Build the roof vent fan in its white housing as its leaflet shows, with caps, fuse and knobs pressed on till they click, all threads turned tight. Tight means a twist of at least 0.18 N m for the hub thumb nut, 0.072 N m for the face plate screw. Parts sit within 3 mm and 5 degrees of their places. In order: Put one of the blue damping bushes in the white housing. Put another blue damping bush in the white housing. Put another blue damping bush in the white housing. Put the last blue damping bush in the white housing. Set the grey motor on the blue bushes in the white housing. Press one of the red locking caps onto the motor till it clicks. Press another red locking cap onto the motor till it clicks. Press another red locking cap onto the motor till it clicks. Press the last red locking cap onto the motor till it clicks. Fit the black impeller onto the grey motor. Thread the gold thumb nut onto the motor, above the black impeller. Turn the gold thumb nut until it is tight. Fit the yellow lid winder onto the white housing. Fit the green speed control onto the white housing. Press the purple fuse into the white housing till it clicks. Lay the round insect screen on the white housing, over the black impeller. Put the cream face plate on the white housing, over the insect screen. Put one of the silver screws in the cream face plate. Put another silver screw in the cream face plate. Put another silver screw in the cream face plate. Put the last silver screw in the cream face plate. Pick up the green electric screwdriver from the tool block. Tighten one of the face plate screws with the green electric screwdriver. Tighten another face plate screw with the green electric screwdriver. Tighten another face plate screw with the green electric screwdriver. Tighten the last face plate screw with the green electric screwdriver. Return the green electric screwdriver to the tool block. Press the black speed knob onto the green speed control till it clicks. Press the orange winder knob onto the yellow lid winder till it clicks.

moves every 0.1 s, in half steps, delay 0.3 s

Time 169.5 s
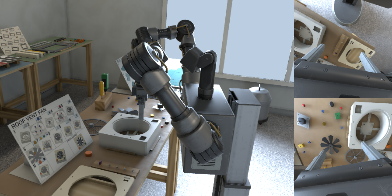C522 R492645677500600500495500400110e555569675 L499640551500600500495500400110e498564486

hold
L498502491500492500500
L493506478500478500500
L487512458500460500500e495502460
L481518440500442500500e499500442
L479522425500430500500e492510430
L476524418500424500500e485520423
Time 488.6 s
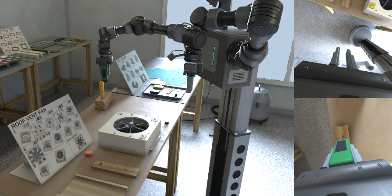C522 R431665759500600500599500489042e489576752 L548608538500600500527500596020e600528506

R500540500
R500550500e492544490
R500548500e494546488
R502540500e496538489
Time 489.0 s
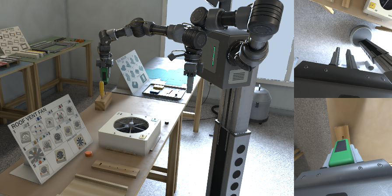C522 R431672759500600500599500489042e489580751 L548608538500600500527500596020e600528506

R500528500e494522492
R502518499
R502506499
hold
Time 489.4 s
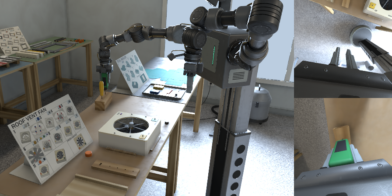C522 R431681759500600500599500489042e488588749 L548608538500600500527500596020e600528506

hold
R500498500
hold
R500500500500500500518
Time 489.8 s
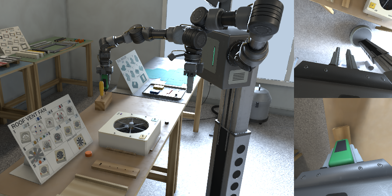C522 R431682759500600500599500489042e488588749 L548608538500600500527500596020e600528506

hold
hold
hold
R500490500
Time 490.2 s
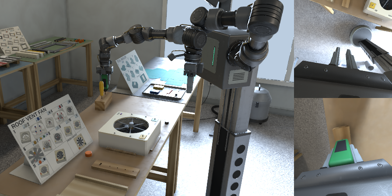C522 R431682759500600500599500489056e487589748 L548608538500600500527500596020e600528506

R500470500
R500446500
R502428500
R502416499
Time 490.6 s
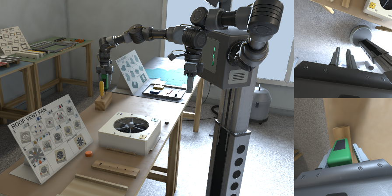C522 R431679759500600500599500489060e488587749 L548608538500600500527500596020e600528506

R504414499
R510420492500500498486
R524434483
R546456472500498500500
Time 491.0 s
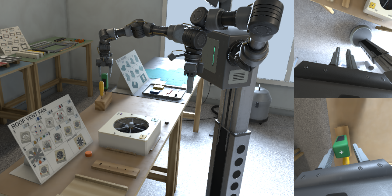C522 R431663759500600500599500489060e490577753 L548608538500600500527500596020e600528506

R567478460500494500500e554480568
R581508451500486500500e551492561
R587538444499476498500e545504552
R581568445499474498500
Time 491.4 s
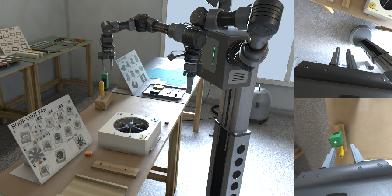C522 R439654754500600501600500490046e498571763 L548608538500600500527500596020e600528506

R566588448499480498500
R549598456498490500500
R535602465498496500500
R524590477
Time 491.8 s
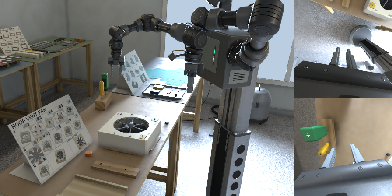C522 R455665743500600501600500506046e504574770 L548608538500600500527500596020e600528506

R515568487
R505540495
R502516499
hold
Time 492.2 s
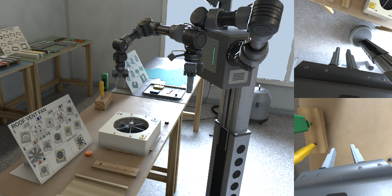C522 R461683738500600500600500508046e502581768 L548608538500600500527500596020e600528506

hold
R500500500
hold
B502500493
B506500480
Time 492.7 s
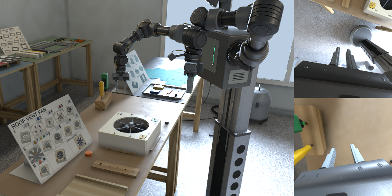C522 R461685738500600500600500508046e502582768 L548608538500600500527500596020e600528506

R500502502 L498500501 B510500464
R499504504 L493500503 B514499451
R499504506 B517499440
L495500505 B519499434
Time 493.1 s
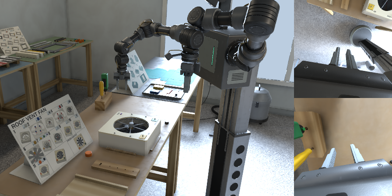C522 R464685744500600500600500502046e506582773 L540608541500600501532500595020e590528506

B521499429
R502498500 B522499426
L500500500 B521499427
B520499430
